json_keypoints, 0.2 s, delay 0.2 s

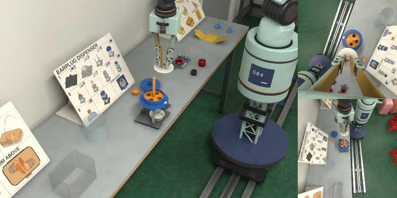R 603 -343 270, -1 0 -100, 24 -97 0, 21. Base. Camera 1810 303 1141, -67 -40 -62, -52 86 0
{"arm": {"points": [603.9, -343.3, 389.6, 598.0, -323.4, 269.7, 607.9, -362.9, 269.5]}, "base": [0.0, 0.0, 0.000]}

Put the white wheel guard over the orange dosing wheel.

{"arm": {"points": [654.8, -343.0, 413.6, 647.2, -330.0, 293.6, 662.9, -355.4, 293.6]}, "base": [0.1, -0.1, 0.000]}
